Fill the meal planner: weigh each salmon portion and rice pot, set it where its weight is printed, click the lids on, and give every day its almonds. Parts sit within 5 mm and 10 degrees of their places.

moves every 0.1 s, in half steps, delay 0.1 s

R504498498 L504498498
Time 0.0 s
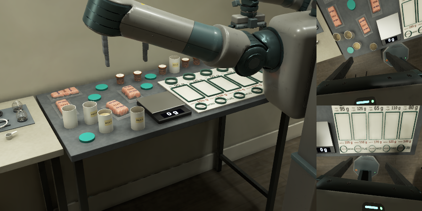C528 R590635616500600500595500533128e663587654 L471619561500600500595500533128e470552476

B504501502
B513504508
B526509517
B538513524
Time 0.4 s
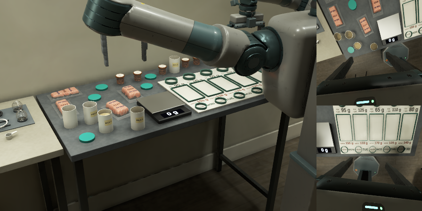C528 R585634619500600500594500535128e656587659 L468618561500600500594500535128e467552477

B547515529
B550516531
B550517531
B545516529
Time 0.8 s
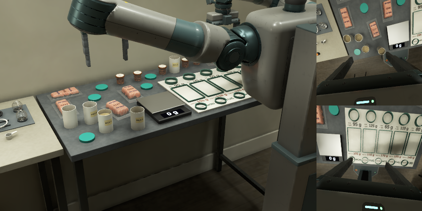C528 R561635633501600499590500543128e629587678 L449619566501600500590500543128e457552480

B537513524
B526508517
B513504509
hold
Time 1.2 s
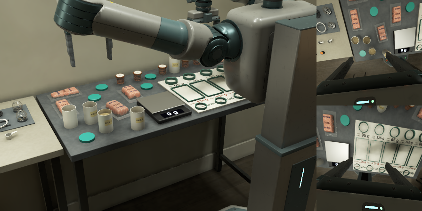C528 R547635639501600500588499548128e613586688 L438619565501600500588500548128e452552480

hold
hold
hold
hold
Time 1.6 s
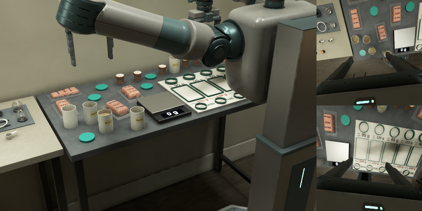C528 R548634638500600500588500548128e613587688 L440619564500600500588500548128e452552480

hold
R504498498 L504496498
hold
hold
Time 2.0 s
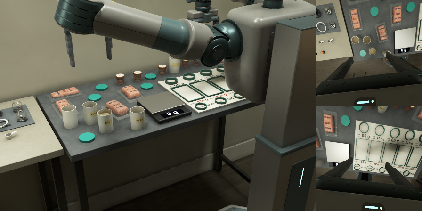C528 R547635638500600500588500548128e613587688 L439619565500600500588500548128e452552481

hold
hold
hold
L504498498
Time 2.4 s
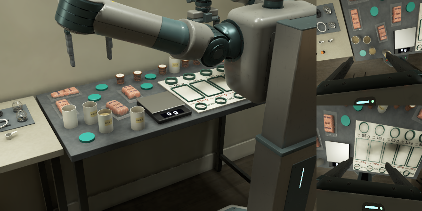C528 R547635638500600500588500548128e613587688 L439619565500600500588500548128e452552481

Re500500500 Le497496504
R504500498e500498500 Le495494503
Re500496500 Le493490503
Re501494502 Le490490502
Re501492502 L504500498e490486502
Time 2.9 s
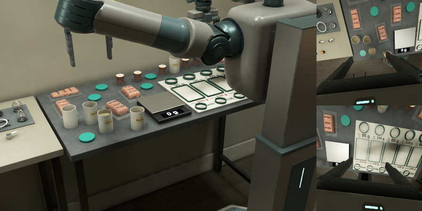C528 R547635638500600500588500548128e613586688 L439619565500600500588500548128e451551480

Re503490501 Le490484502
Re503490501 Le488482503
Re503488501 Le488480503
Re503486501 Le488478503
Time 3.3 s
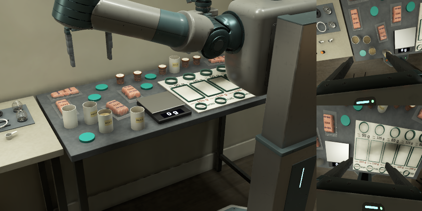C528 R547635638501600500588500548128e614584688 L439619565500600500588500548128e450548480

Re504486498 Le488478503
Re504484498 Le486476504
Re504482498 Le487474506
Re504482498 Le487474506
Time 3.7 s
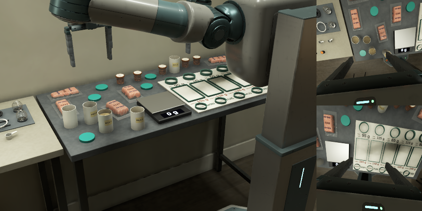C528 R547635638501600500588500548128e614582688 L439619565500600500588500548128e448545480

Re505482497 Le487474506
Re505482497 Le487474506
Re505482496 Le487474506
Re505482496 Le487474506
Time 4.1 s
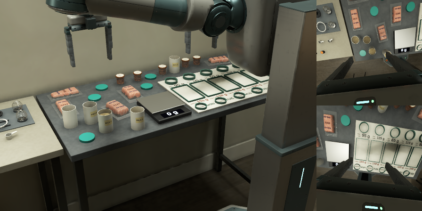C528 R547635638501600500588500548128e615578688 L439619565500600500588500548128e446538481

Re505480496 Le490476507
Re505482496 Le490480507
Re505484496 Le492484506
Re505486496 L504496498e491488504
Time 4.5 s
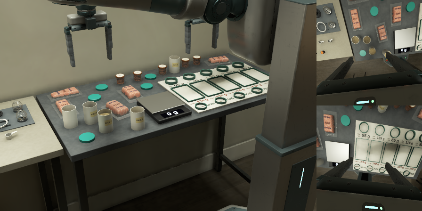C528 R547635638501600500588500548128e616575687 L439619565500600500588500548128e445534482

R502496499e503486496 Le493490503
Re503488496 Le493494503
L504496498
Re501492497 Le495500503
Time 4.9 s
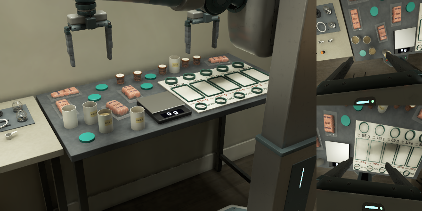C528 R547635638501600500588500548128e617573686 L439619565500600500588500548128e444532482

hold
hold
hold
hold
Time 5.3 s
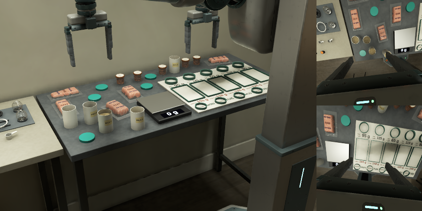C528 R547635638501600500588500548128e617572686 L439619565500600500588500548128e444531482

R498502514501502502500 L505510506
R491510533501506502494 L510526517501498502492
R485516549501510502500 L516542526
R481520558500514500500 L518550529500496500500e490686520
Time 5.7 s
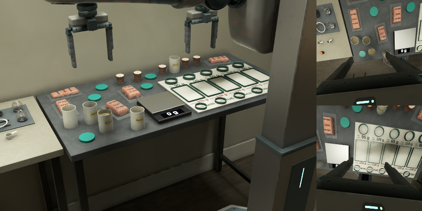C528 R546636641500600500589500546122e618572686 L440622567500600500588500548120e443535483

R480522560500516500500 L519554531500494500500e497682528
R477524568500520500479 L521562536500494500475e503664540
R472532586501526502500 L529578548501492502500
R465538605501534502481 L535594561501490502481
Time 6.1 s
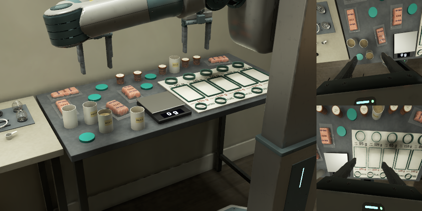C528 R541640653500600500593500536101e620574687 L443633573500600500586500551095e442569488

R459544616501540502500 L537604569501488502500
R455544622501544502494 L536608572500486500500
R455544622501544502500 L537608571500488500500
R455544622503544501500 L537608569501488502500
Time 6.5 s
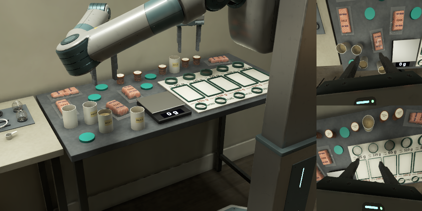C528 R534648673500600499599500513076e618576685 L448651585501600500582499557076e445592500

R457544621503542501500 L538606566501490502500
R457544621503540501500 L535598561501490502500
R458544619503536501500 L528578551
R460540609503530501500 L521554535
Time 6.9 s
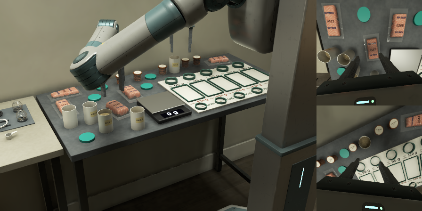C528 R526656693501600499599499490076e610578682 L454668595500600500579500562076e451606511

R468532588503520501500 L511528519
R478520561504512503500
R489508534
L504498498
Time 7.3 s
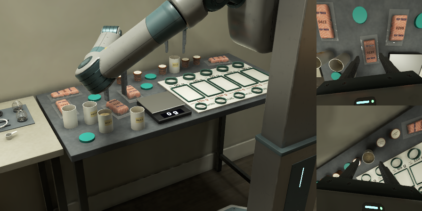C528 R521661705500600499598499480076e602579679 L455672598500600500578500562076e452609513

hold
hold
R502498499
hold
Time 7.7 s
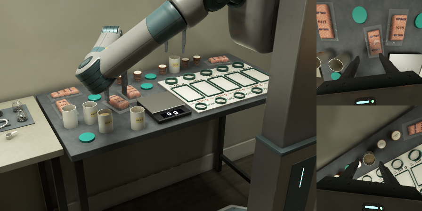C528 R521661706500600500598500480076e602579679 L455672598500600500578500562076e452609513

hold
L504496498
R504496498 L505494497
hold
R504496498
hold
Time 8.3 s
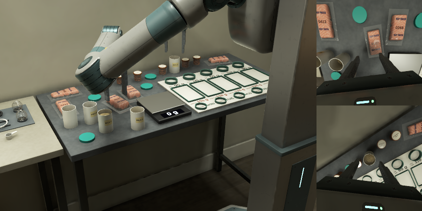C528 R521660705500600500598500480076e602579679 L455671598500600500578500562076e452609513

hold
R504512498 L507490481
R504528498 L510480460
R504554498 L516464426
R504570498500500500500 L522452399
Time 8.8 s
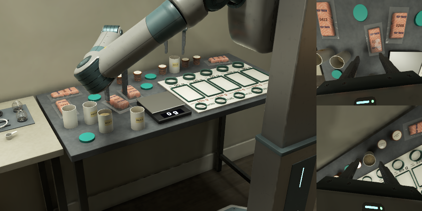C528 R521664706500600500598500480076e601581678 L456669593500600500578500562076e451606507

R504570498 L525442383
R504556498500500500500 L526442380
R504534500 L523448397
R504516500 L518460421
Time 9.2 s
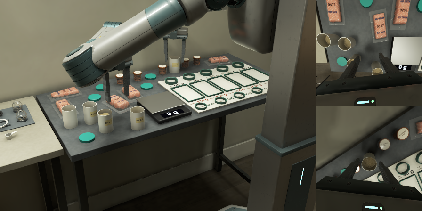C528 R521674706500600500598500480076e598585675 L459661576499600501578500562076e449594493

L513476452
L509488476
hold
R502498499500500500471
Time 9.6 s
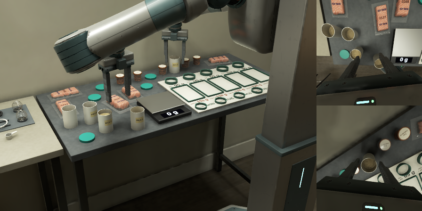C528 R521676706500600500598500480076e598586674 L461657568500600500578500562076e447580485

hold
hold
hold
hold
R504496498500500500492
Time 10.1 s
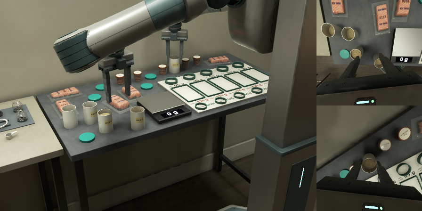C528 R521676706500600500598500480055e597586674 L461657568500600500578500562076e447580485

R504494498
R504478498
R504458498
R503432496
R501414488
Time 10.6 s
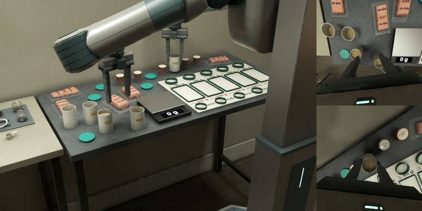C528 R521671706500600500598500480055e599583676 L461657568500600500578500562076e447580485

R497412464500498500500
R490418436500494500500
R485434406500488500500
R480448386498482501500
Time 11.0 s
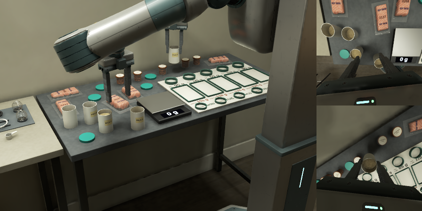C528 R520657697500600501599500483055e603578680 L461657568500600500578500562076e447580485

R478462371498476501500e487502495
R477474365497474499500
R475482362497470499500
R475486362499470498500
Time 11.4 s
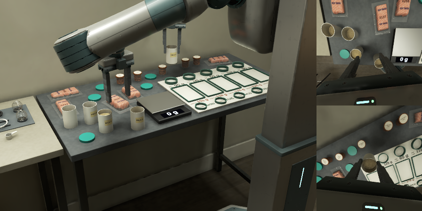C528 R516653679500600500600500495055e602577679 L461657568500600500578500562076e447580485

R475492362500468500500
R475494362498466501500
R476498363498466501500
R476502363498466501500
